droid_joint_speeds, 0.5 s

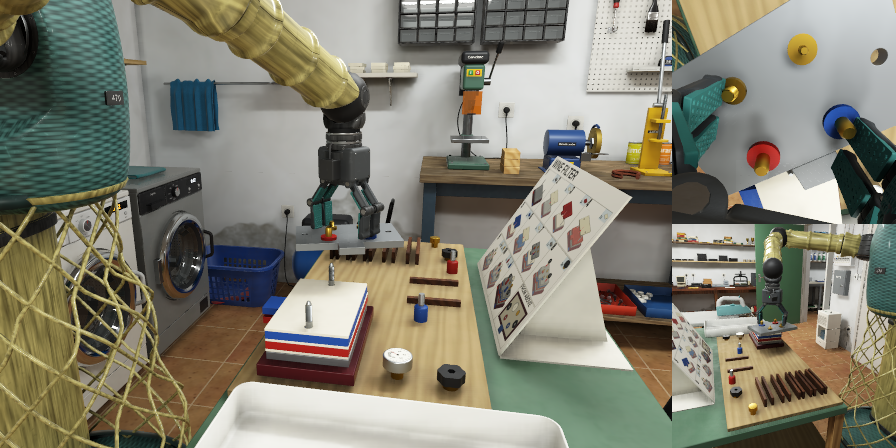R joints 99 38 66 110 90 70 13, 688 -104 1022, 1 -1 -100, 85 -53 2, 98. Torso joints 818. Base. Camera 793 -949 1266, -14 95 -27, 99 14 0

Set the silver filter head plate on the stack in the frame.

[0.09, 0.24, -0.03, 0.12, 0.01, 0.03, 1.28, 0.29, -0.005, 0.000, 0.000, 0.000]
